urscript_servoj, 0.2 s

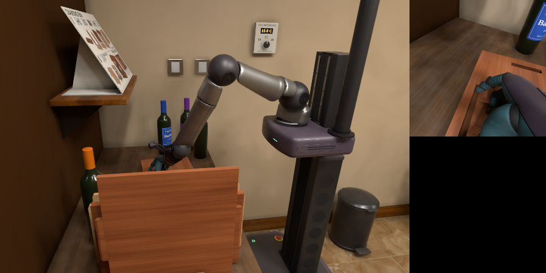R joints -19 71 -23 92 87 -19 19, 626 -95 37, 47 4 -88, 9 -100 0, 57, tips 20 -1 125, 22 99 125, 6 43 74, -10 40 66, -21 39 59. Torso joints 734. Base. Camera 584 945 631, -17 -92 -37, -99 17 2
servoj([-0.3318, 1.2400, -0.4044, 1.6117, 1.5199, -0.3344, 0.3381])
rq_move(103)
set_thumb([0.020, -0.001, 0.125])
set_index([0.022, 0.099, 0.125])
set_middle([0.006, 0.043, 0.074])
set_ring([-0.010, 0.040, 0.066])
set_little([-0.021, 0.039, 0.059])
set_torso([0.734])
set_base([0.000, 0.000, 0.0000])

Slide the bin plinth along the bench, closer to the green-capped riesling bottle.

servoj([-0.3705, 1.2248, -0.3961, 1.7089, 1.5129, -0.3686, 0.4300])
rq_move(101)
set_thumb([0.011, -0.004, 0.124])
set_index([0.012, 0.095, 0.125])
set_middle([0.006, 0.043, 0.075])
set_ring([-0.010, 0.040, 0.067])
set_little([-0.022, 0.039, 0.059])
set_base([0.000, 0.000, 0.0001])
